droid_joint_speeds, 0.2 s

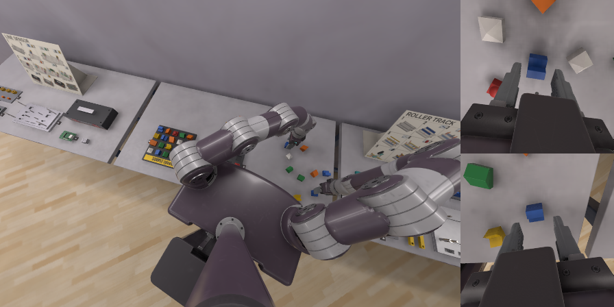R joints 32 44 33 108 0 -6 -53, 302 -343 76, 1 0 -100, 35 -94 1, 49. L joints -34 83 5 49 0 43 -45, 502 -106 50, 0 0 -100, -98 -19 0, 48. Torso joints 885. Base. Camera -7 23 884, 32 17 -93, 47 -88 0

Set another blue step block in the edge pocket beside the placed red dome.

[0.00, 0.00, 0.00, 0.00, 0.00, 0.00, 0.00, 0.48, 0.01, 0.26, -0.05, -0.23, 0.00, 0.02, -0.01, 0.48, 0.000, 0.000, 0.000, 0.00]
